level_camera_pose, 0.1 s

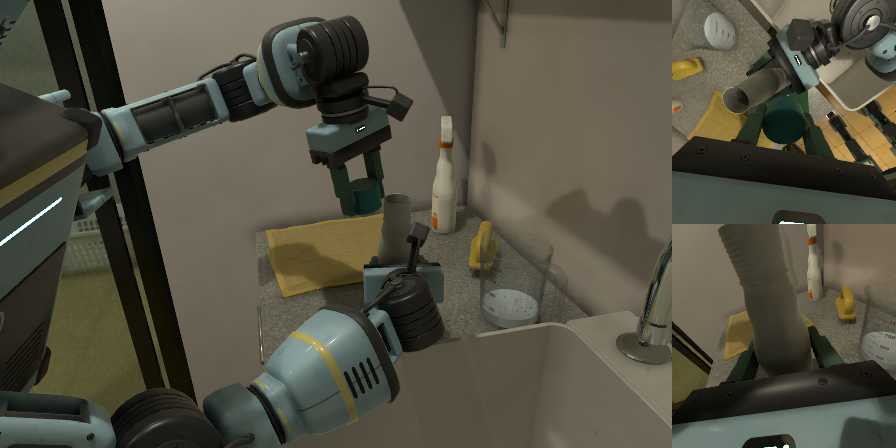R 77 403 702, 4 21 98, 100 0 -4, 64. L 23 267 657, 15 99 3, -74 13 -66, 48. Camera 555, -3 42 91, 100 6 0
R519601426504521598600500496064 L506567414515599503426513434048

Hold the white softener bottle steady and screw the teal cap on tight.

R519601426504522598600500496059 L511566415509600502436507423045
